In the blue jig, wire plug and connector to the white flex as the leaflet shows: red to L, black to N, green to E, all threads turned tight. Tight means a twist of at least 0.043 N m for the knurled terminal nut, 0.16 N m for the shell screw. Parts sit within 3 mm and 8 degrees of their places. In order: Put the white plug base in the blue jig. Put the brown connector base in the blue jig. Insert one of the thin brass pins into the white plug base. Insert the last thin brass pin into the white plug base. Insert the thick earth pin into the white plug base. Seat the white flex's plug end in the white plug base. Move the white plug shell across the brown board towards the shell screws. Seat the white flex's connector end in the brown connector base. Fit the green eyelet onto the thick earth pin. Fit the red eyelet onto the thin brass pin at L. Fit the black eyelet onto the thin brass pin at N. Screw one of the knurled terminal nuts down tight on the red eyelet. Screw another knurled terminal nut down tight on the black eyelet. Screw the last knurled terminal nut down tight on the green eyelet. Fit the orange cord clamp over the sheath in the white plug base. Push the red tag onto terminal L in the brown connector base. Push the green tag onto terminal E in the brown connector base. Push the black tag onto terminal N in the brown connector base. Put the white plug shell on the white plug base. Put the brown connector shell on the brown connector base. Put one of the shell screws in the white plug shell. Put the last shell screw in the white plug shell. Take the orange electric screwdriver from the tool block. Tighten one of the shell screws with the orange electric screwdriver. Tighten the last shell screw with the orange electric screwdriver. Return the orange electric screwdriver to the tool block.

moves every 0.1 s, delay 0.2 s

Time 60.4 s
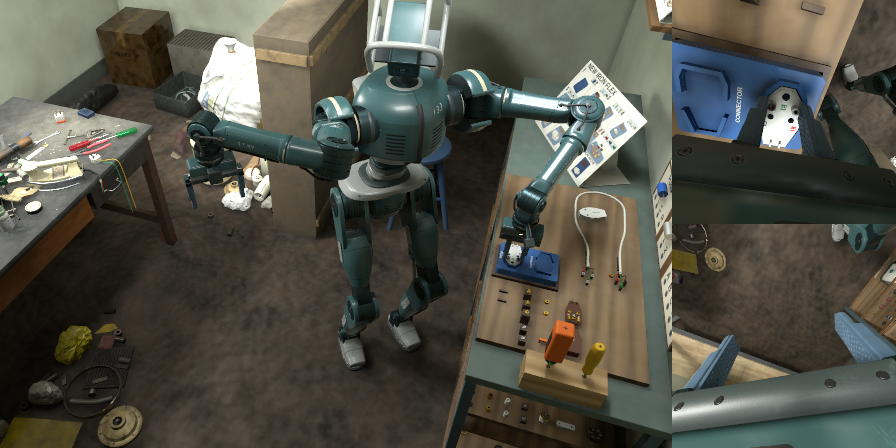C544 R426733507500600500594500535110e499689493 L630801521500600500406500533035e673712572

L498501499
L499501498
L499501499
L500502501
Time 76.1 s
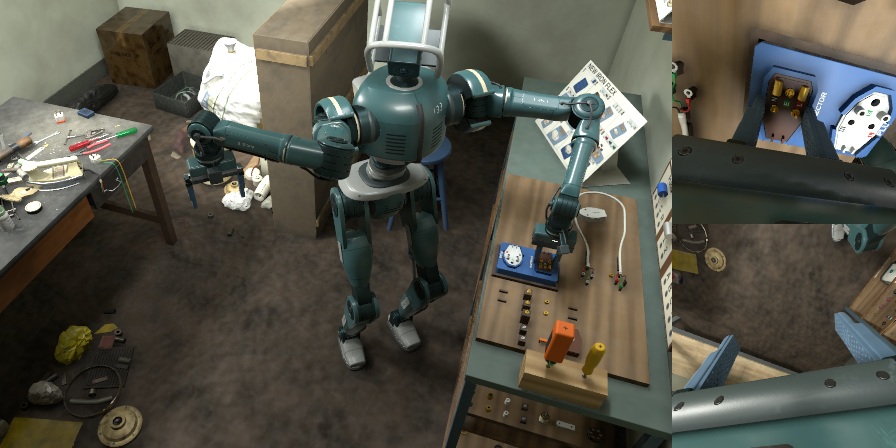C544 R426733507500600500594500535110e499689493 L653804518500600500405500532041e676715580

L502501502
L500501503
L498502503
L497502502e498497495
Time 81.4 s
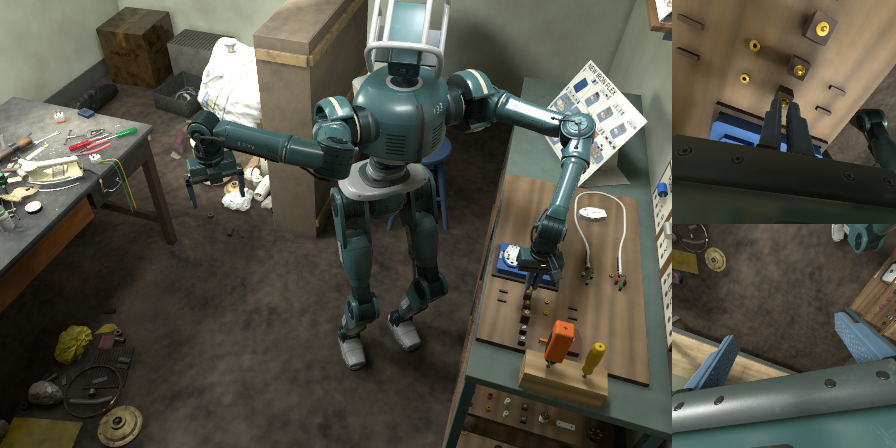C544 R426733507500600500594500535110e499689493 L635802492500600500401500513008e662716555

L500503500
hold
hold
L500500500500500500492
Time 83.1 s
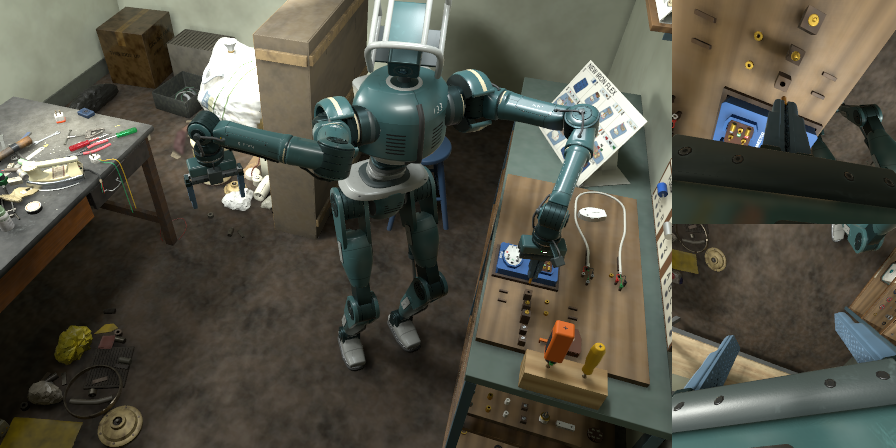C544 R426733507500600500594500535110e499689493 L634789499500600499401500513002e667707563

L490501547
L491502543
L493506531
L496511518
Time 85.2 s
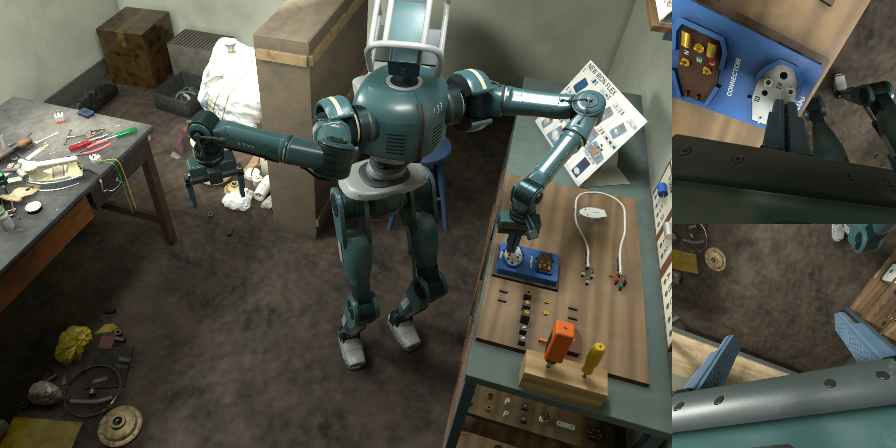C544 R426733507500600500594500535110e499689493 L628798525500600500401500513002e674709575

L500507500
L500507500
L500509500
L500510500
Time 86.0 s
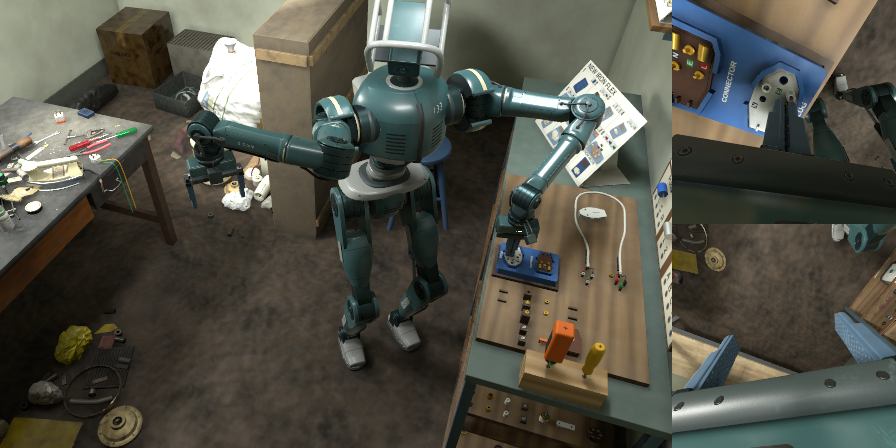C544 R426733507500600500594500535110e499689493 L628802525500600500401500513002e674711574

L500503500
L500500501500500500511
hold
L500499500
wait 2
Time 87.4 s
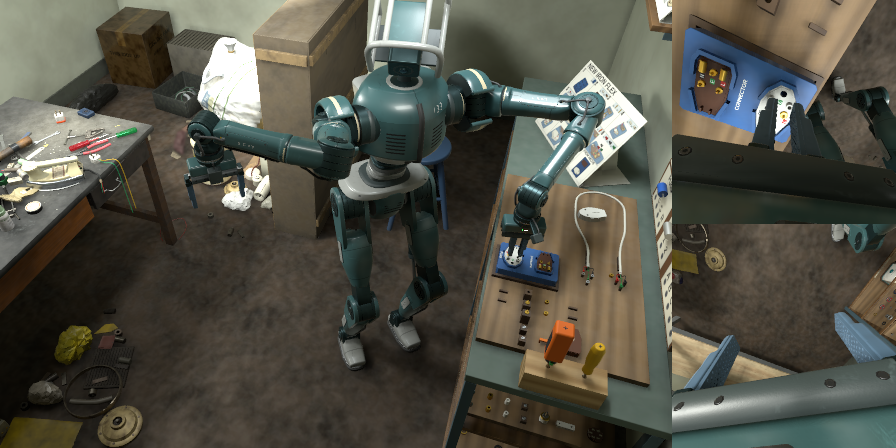C544 R426733507500600500594500535110e499689493 L629793513500600500401500513016e670708568

L504500449
L504499452
L503501457
L502506471
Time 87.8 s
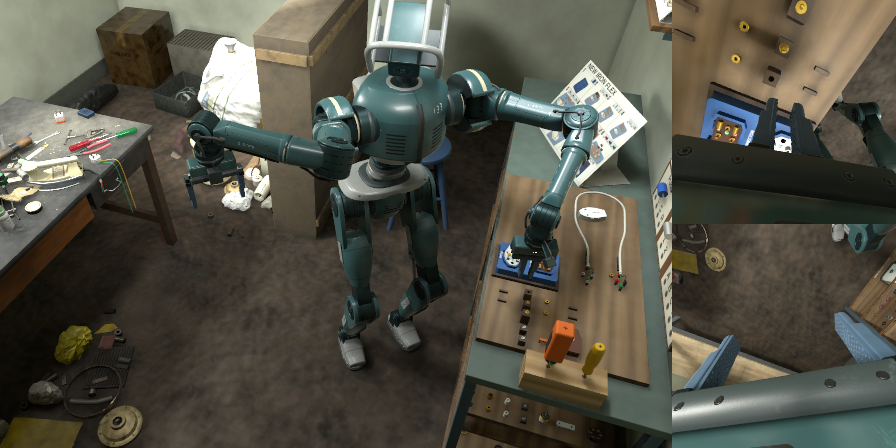C544 R426733507500600500594500535110e499689493 L631793492500600500401500513016e661711555

L502510484
L501512494
L500511498
L501507500
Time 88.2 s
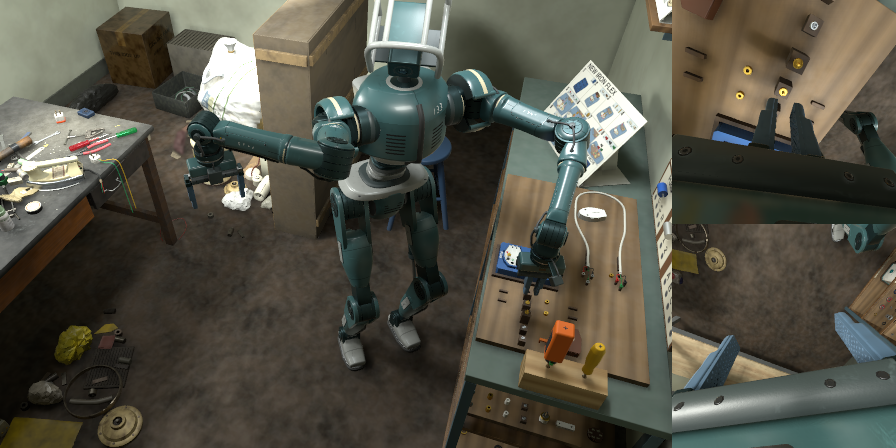C544 R426733507500600500594500535110e499689493 L631797483500600500401500514016e656715549

hold
hold
hold
L500500500500500500493
hold
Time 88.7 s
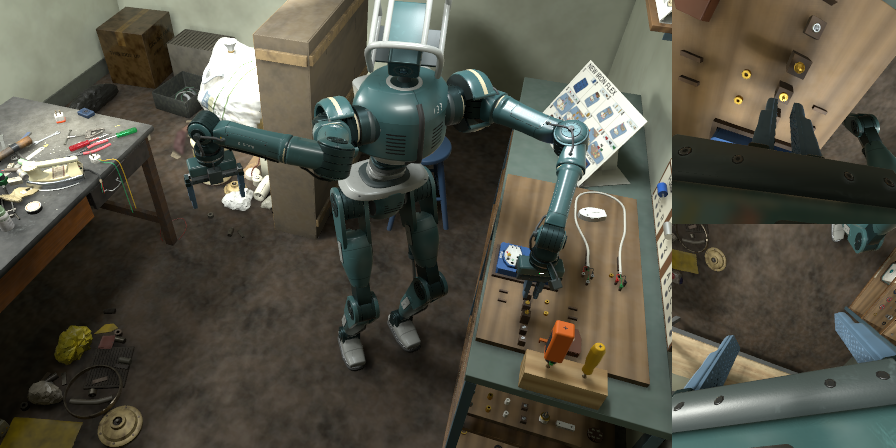C544 R426733507500600500594500535110e499689493 L632798483500600500401500513016e656716549

hold
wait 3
L500505499
L500510498
L500513499
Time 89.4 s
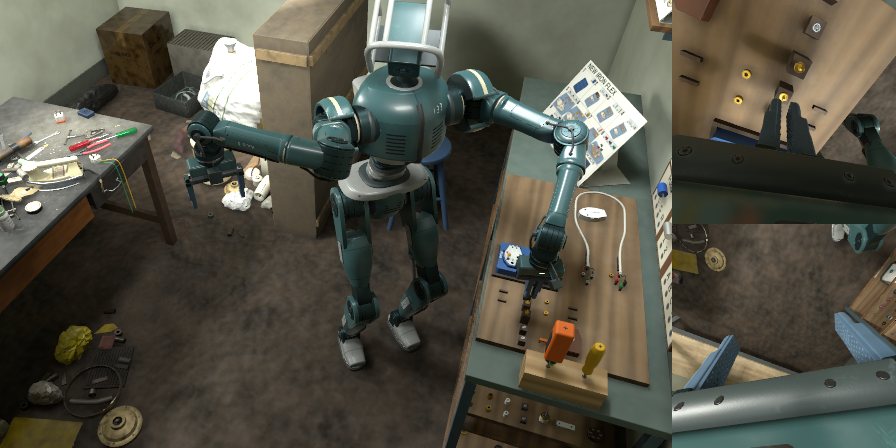C544 R426733507500600500594500535110e499689493 L632798483500600500401500513009e656716549

L501512499
L500510500
L500507500
L500503500
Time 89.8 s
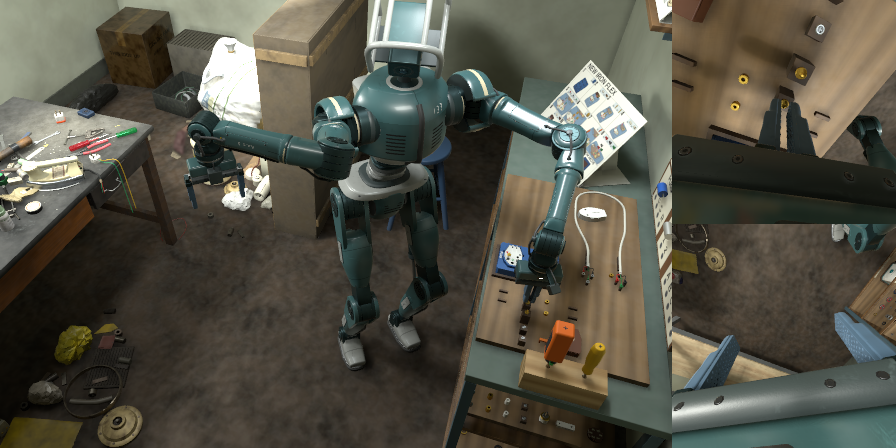C544 R426733507500600500594500535110e499689493 L632803483500600500401500514009e655719548

hold
L500500500500500500492
hold
hold
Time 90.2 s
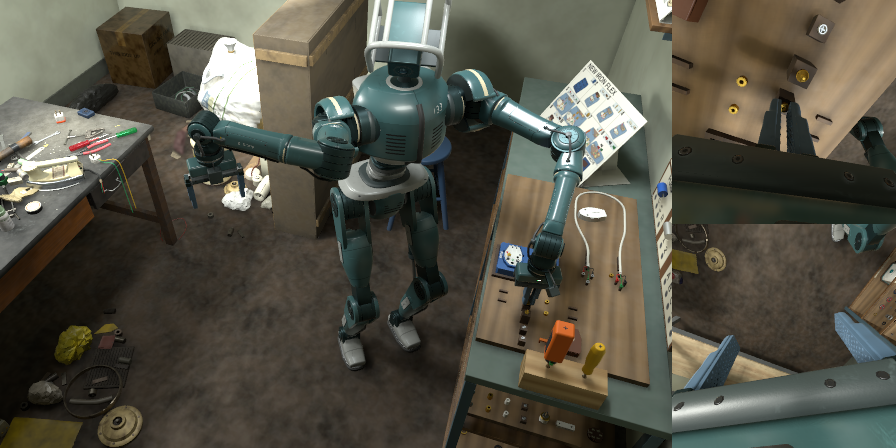C544 R426733507500600500594500535110e499689493 L632805483500600500401500514006e655719548

hold
hold
hold
L500489500
L500477501
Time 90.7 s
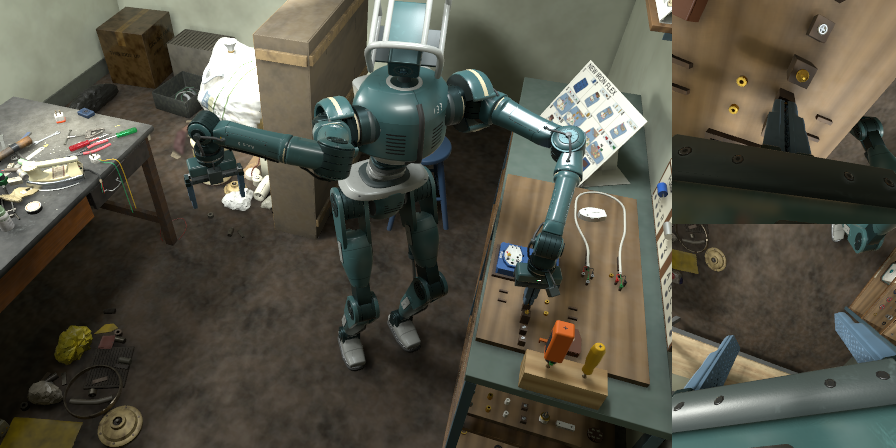C544 R426733507500600500594500535110e499689493 L632805483500600500401500514002e655719548

L500465505
L501462512e510475512
L502472529e519476524
L502487546e525484532
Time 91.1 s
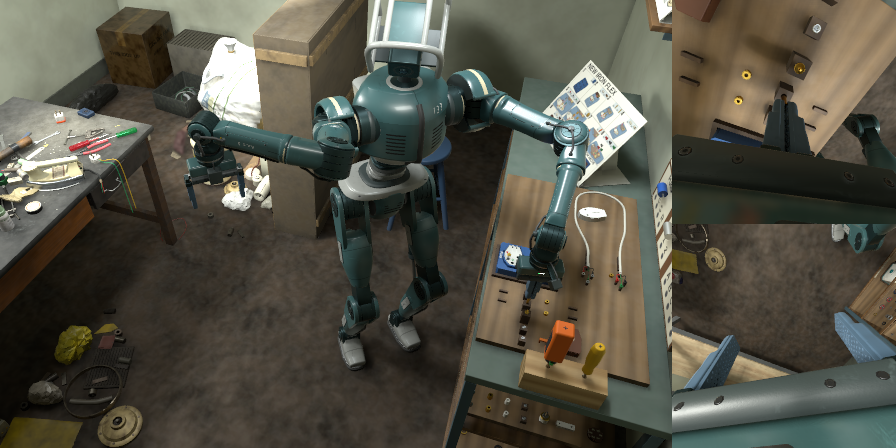C544 R426733507500600500594500535110e499689493 L632794484500600499401500514002e658712551

L503496554e527489538
L504499555
L503501555
L503502553
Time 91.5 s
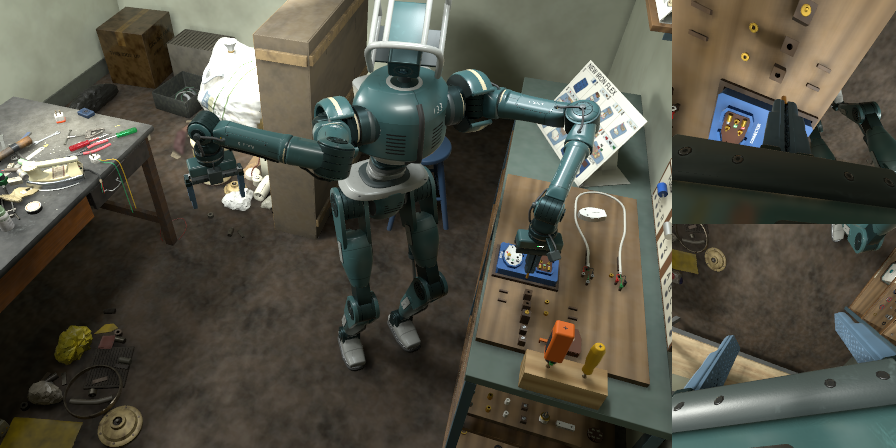C544 R426733507500600500594500535110e499689493 L633788506500600499401500514002e669706566

L502505539
L502510525
L501513512
L500512504
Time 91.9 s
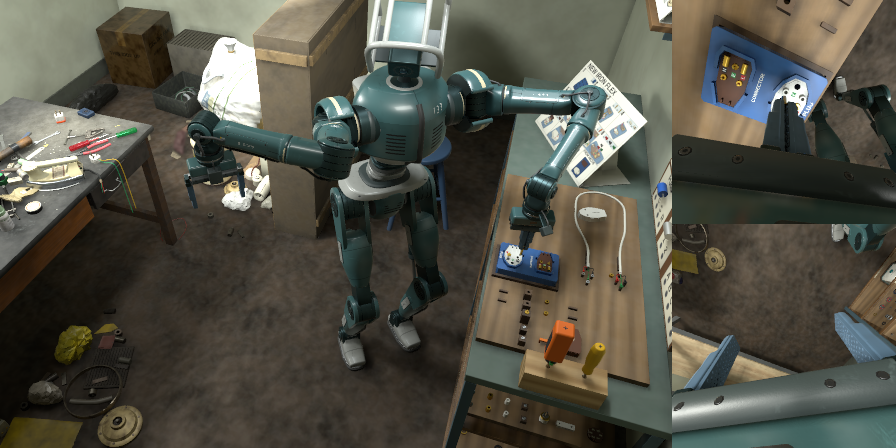C544 R426733507500600500594500535110e499689493 L634789522500600499401500514002e675707579

L500507500
hold
hold
hold
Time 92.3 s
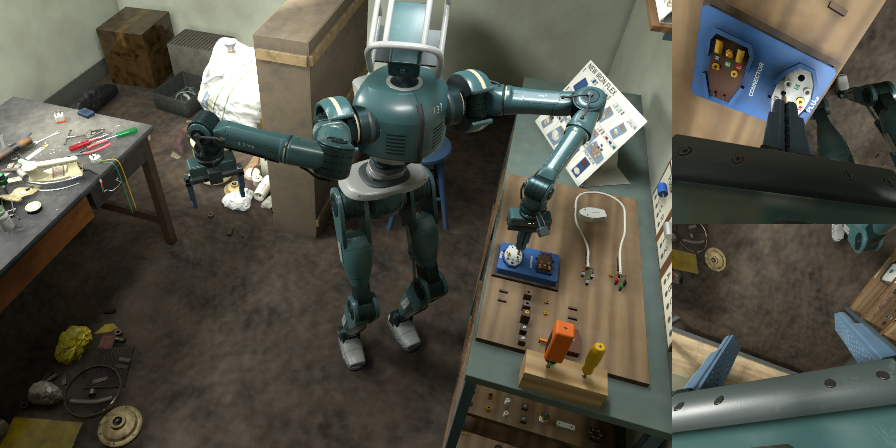C544 R426733507500600500594500535110e499689493 L634793524500600500401500514002e675708579

L500501500
L500503499500499500500
L500505498
L500506499
L500505500
L500505500
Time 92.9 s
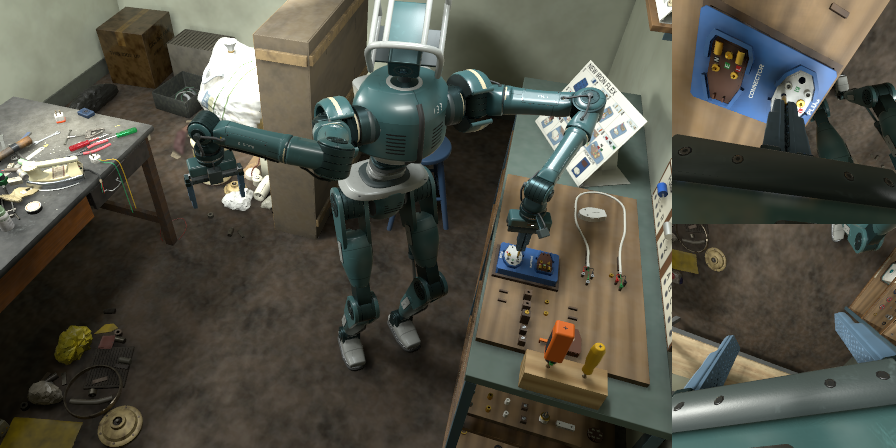C544 R426733507500600500594500535110e499689493 L634795523500600500401500513002e675709578

L500505500e498499496
L500505500
L501505499
L500506500
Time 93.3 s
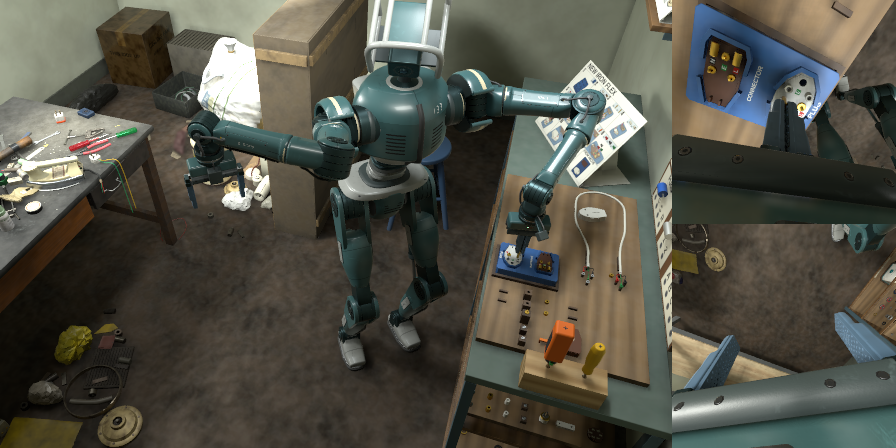C544 R426733507500600500594500535110e499689493 L634797523500600500401500513002e675709577

L500506500
L500507500
L500507500
L500506500
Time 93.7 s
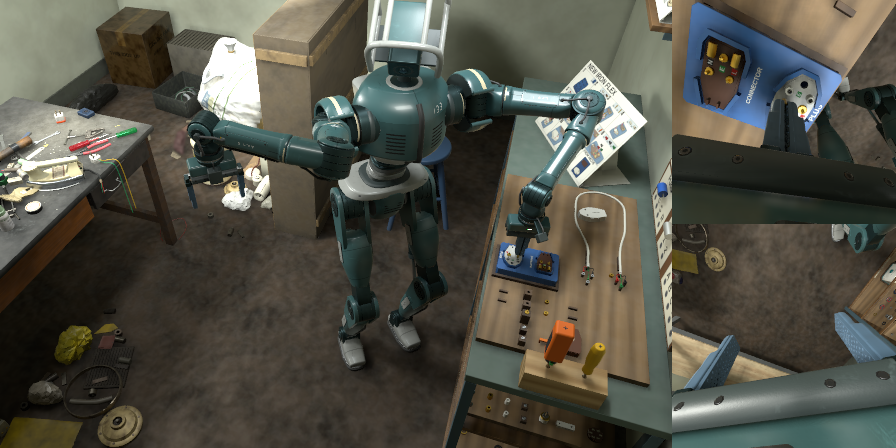C544 R426733507500600500594500535110e499689493 L634799523500600500401500513002e675710577

L500507500
L500509500
L500510500
L500509500
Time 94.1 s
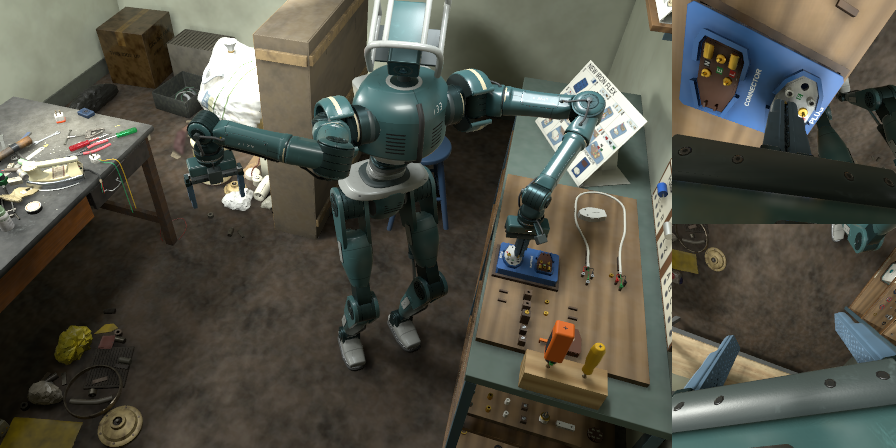C544 R426733507500600500594500535110e499689493 L634800523500600500401500513002e675711576

L500507500
hold
hold
L500503500
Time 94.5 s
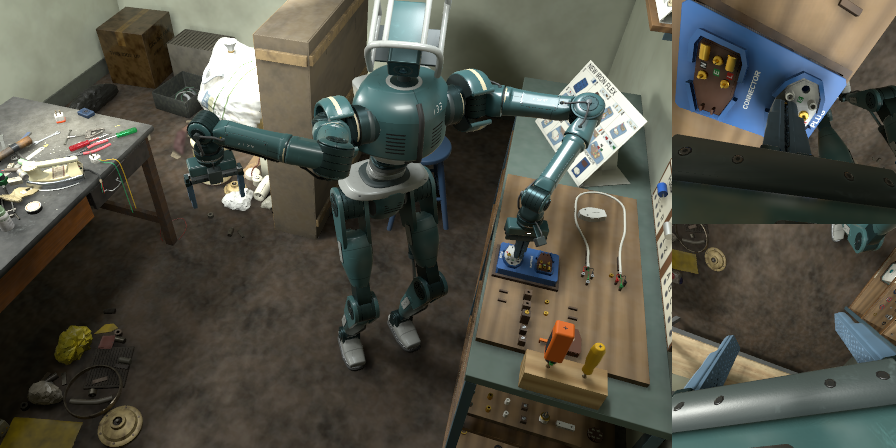C544 R426733507501600500594500535110e499689493 L634802523500600500401500513002e675712576

L500500500500500500511
hold
hold
hold
hold
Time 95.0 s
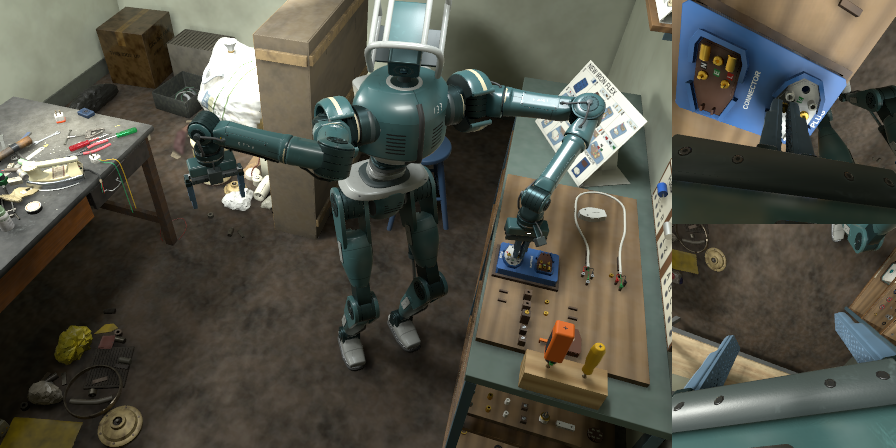C544 R426733507500600500594500535110e499689493 L634802523500600500401500513013e675712576

hold
L500489500
L500479498500500500503
L498475486
L496477472
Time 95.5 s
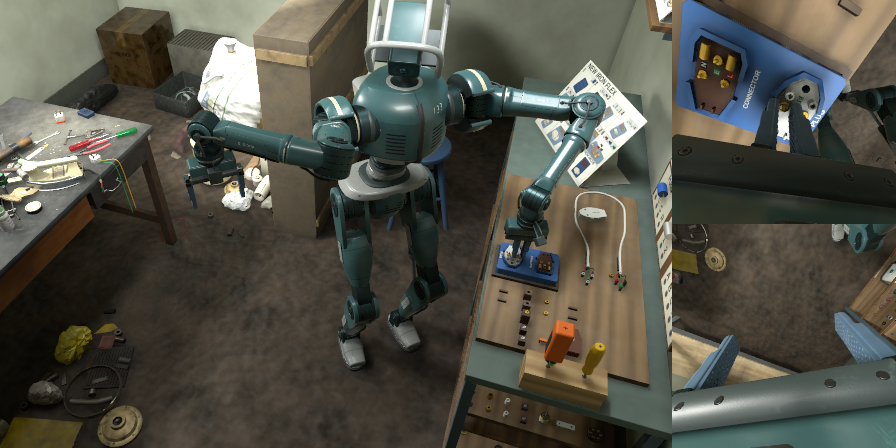C544 R426733507500600500594500535110e499689493 L634797523500600500401500513016e675710577

L495485459
L494495452e480498463
L494500449e476501460
L494500448
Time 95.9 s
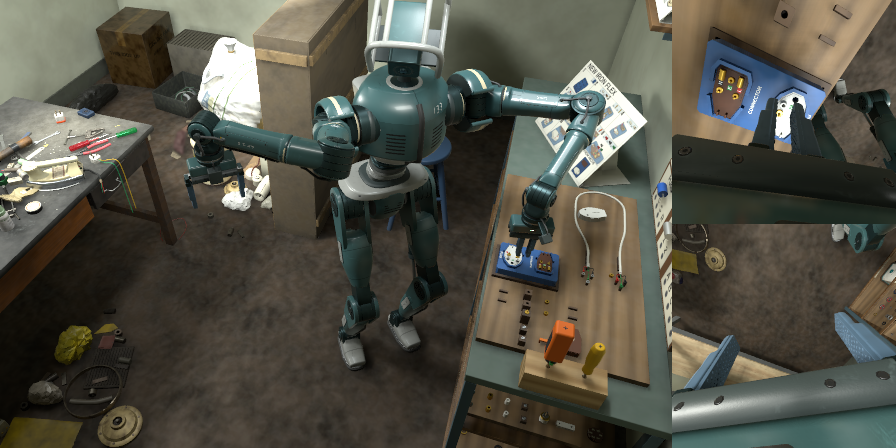C544 R426733507500600500594500535110e499689493 L633791510500600500401500513016e669708566

L494500449
L494500449
L494500452
L495501457500501500500
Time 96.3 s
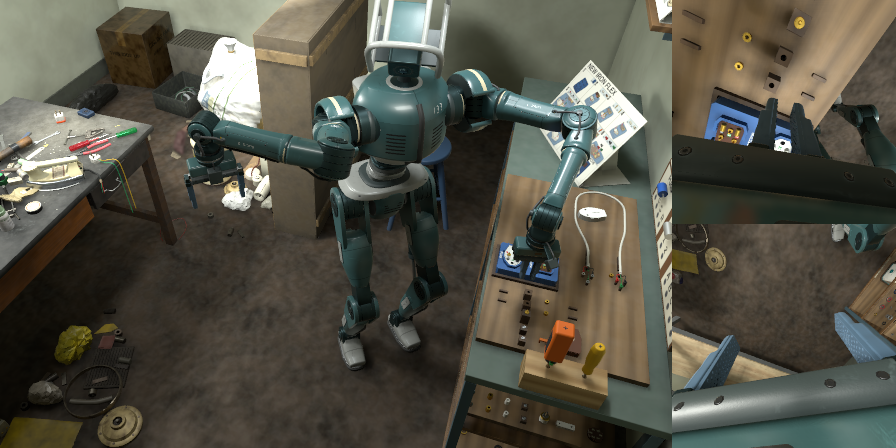C544 R426733507500600500594500535110e499689493 L630791488500600500401500513016e658711550

L497506471
L499511485499500500500
L500512494
L500511498
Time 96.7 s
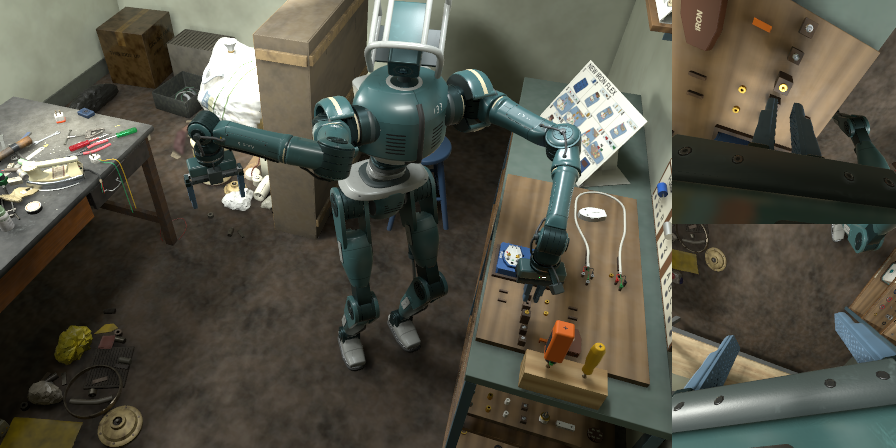C544 R426733507500600500594500535110e499689493 L628793473500600501401500514016e648716541

hold
hold
hold
hold
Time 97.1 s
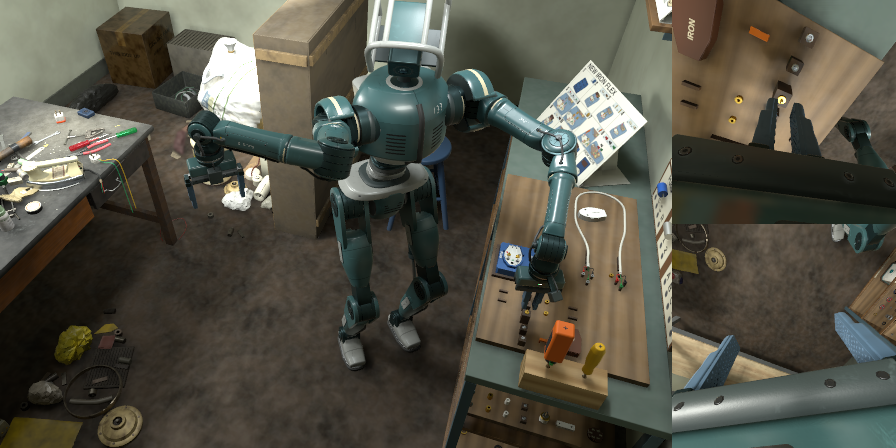C544 R426733507500600500594500535110e499689493 L628796472500600500401500513016e647718541

L501501500
L501501500500500500493
hold
hold
hold
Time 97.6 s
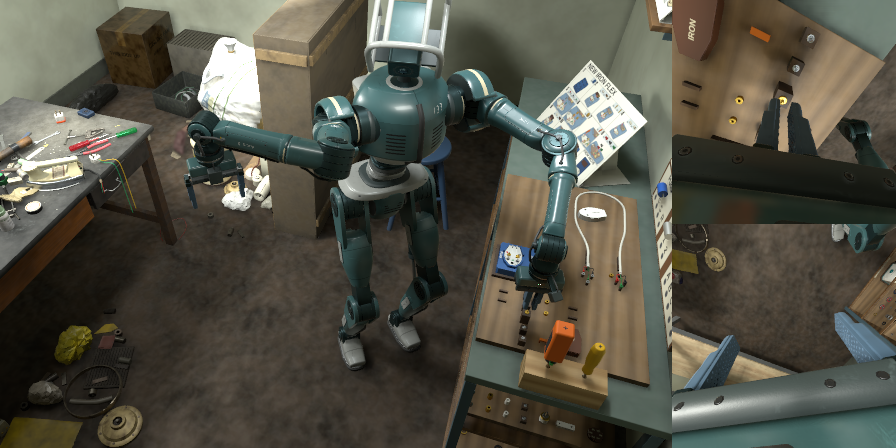C544 R426733507500600500594500535110e499689493 L628796472500600500401500513009e647718541

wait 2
L500505499
L501511498
L501514499
L500512499
L499509500
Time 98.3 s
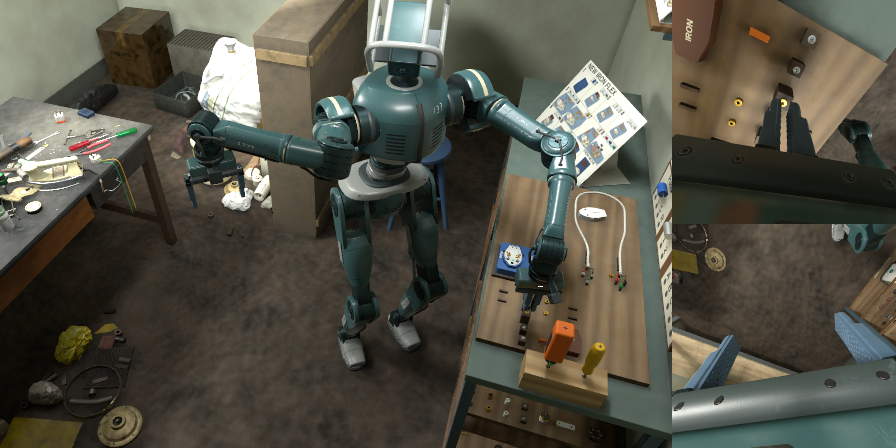C544 R426733507500600500594500535110e499689493 L628799472500600500401500513009e646720541

L500506500
L501503500
hold
L500502500500500500492
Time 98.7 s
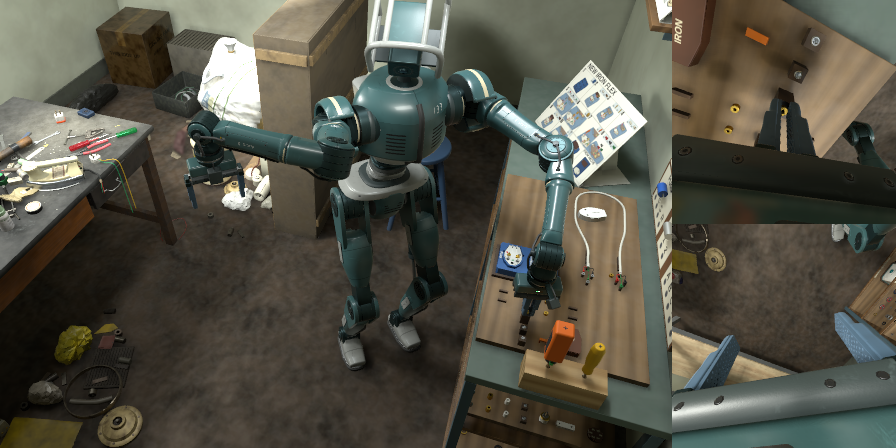C544 R426733507500600500594500535110e499689493 L628802472500600500401500513009e646722540

hold
hold
hold
hold
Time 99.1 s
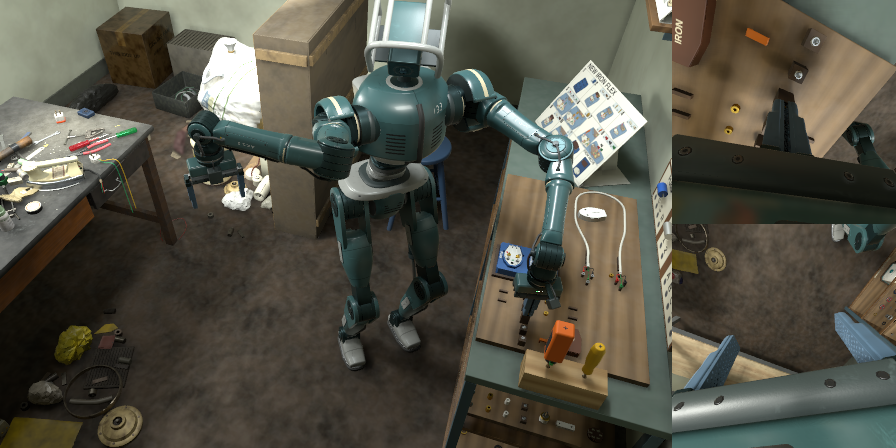C544 R426733507500600500594500535110e499689493 L628802472500600500401500513003e646722540

hold
L500492500
L500482500
L500468501
L500463506
L501469521
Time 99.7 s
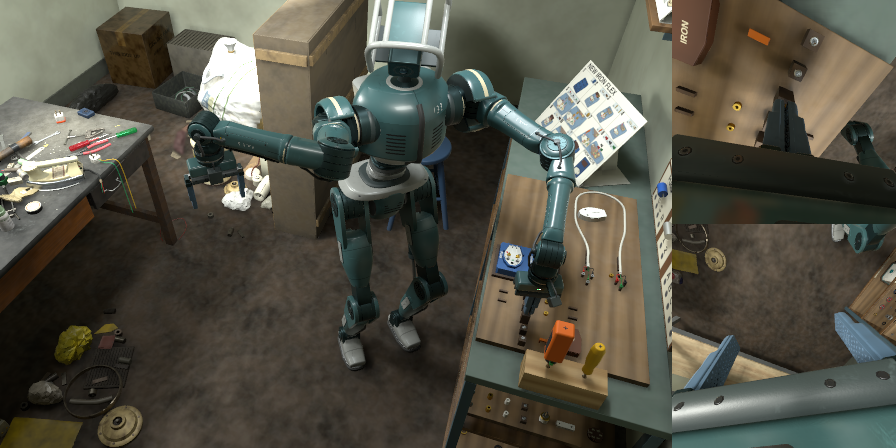C544 R426733507500600500594500535110e499689493 L628798472500600500401500513002e647718541

L501483537e527477524
L501493547
L501498551
L501501552
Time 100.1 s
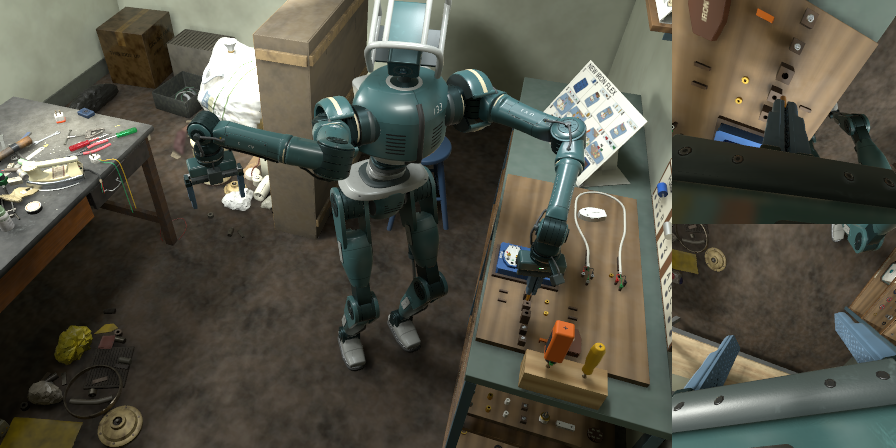C544 R426733507500600500594500535110e499689493 L629787482500600499401500513002e657708551

L501501552
L500500550
L500502546
L500507533
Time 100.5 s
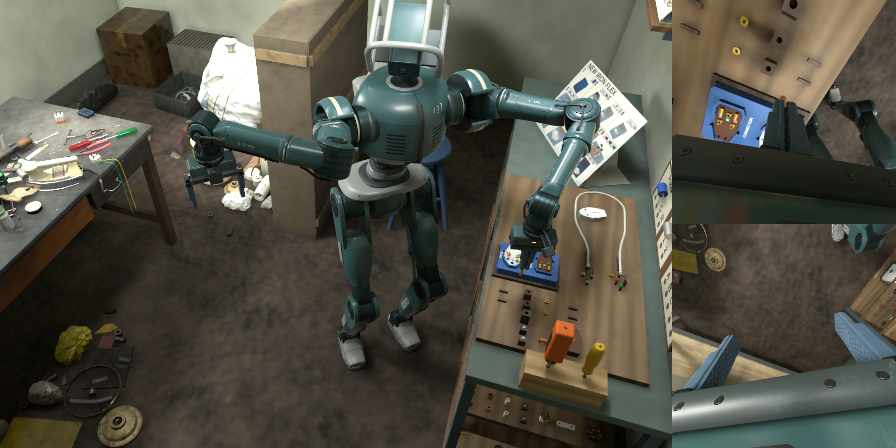C544 R426733507500600500594500535110e499689493 L629786507500600499401500513002e668705566

L501511519
L501512508e502502503
L500511502e500501499
hold
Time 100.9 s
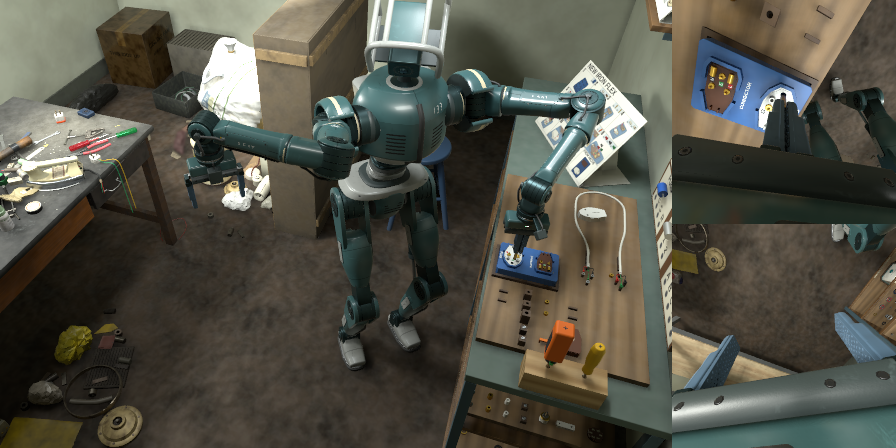C544 R426733507500600500594500535110e499689493 L629790517500600500401500513002e672706571

L500502500
hold
hold
L500501500
L499504500
